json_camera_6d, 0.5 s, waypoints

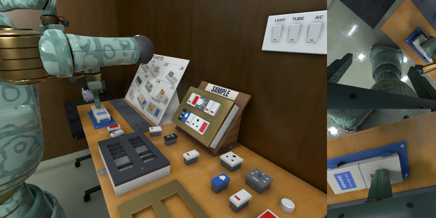R -311 -17 819, 1 92 39, -50 -33 80, 0. L -488 -254 799, 0 92 38, 87 19 -46, 110. Base. Camera 350, 0 -92 -38
{"right": {"position": [-0.311, -0.017, 0.819], "rotation": [-0.868, 0.201, -0.454, -0.496, -0.332, 0.802], "gripper": 0.000}, "left": {"position": [-0.488, -0.254, 0.799], "rotation": [0.498, -0.332, 0.801, 0.867, 0.193, -0.459], "gripper": 0.110}, "base": [0.000, 0.000, 0.000]}

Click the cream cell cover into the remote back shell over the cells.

{"right": {"position": [-0.310, -0.004, 0.824], "rotation": [-0.868, 0.201, -0.455, -0.497, -0.330, 0.803], "gripper": 0.001}, "left": {"position": [-0.488, -0.254, 0.799], "rotation": [0.498, -0.332, 0.801, 0.867, 0.193, -0.459], "gripper": 0.110}, "base": [0.000, 0.000, 0.000]}
